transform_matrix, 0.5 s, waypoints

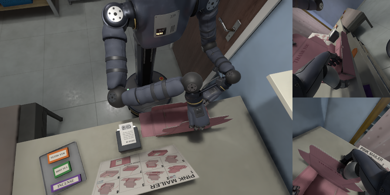R 572 -19 1084, 5 21 -98, 99 -11 2, 0, tips 16 40 124, 21 53 125, 6 51 124, -12 50 121, -27 51 109. L 455 141 885, 23 -15 -96, -2 99 -16, 65, tips 15 -8 124, 21 -89 125, 4 -87 125, -13 -87 122, -27 -88 109. Base. Camera 634 -320 1739, -35 17 -92, 36 93 4
right matrix: 0.108 0.993 0.046 0.572 0.972 -0.115 0.206 -0.019 0.209 0.022 -0.978 1.084; gripper: 0.000; thumb: 0.016 0.040 0.124; index: 0.021 0.053 0.125; middle: 0.006 0.051 0.124; ring: -0.012 0.050 0.121; little: -0.027 0.051 0.109
left matrix: -0.974 -0.018 0.227 0.455 -0.053 0.988 -0.148 0.141 -0.222 -0.156 -0.962 0.885; gripper: 0.065; thumb: 0.015 -0.008 0.124; index: 0.021 -0.089 0.125; middle: 0.004 -0.087 0.125; ring: -0.013 -0.087 0.122; little: -0.027 -0.088 0.109
base: 0.000 0.000 0.000

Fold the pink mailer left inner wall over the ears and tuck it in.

right matrix: 0.112 0.993 0.044 0.572 0.972 -0.119 0.204 -0.019 0.208 0.020 -0.978 1.083; thumb: 0.017 0.069 0.110; index: 0.020 0.042 0.121; middle: 0.005 0.042 0.120; ring: -0.012 0.047 0.120; little: -0.027 0.050 0.109
left matrix: -0.978 0.165 0.128 0.464 0.137 0.970 -0.202 0.137 -0.158 -0.180 -0.971 0.874; gripper: 0.033; thumb: 0.015 -0.021 0.124; index: 0.021 -0.079 0.125; middle: 0.004 -0.081 0.125; ring: -0.013 -0.079 0.122; little: -0.027 -0.081 0.109
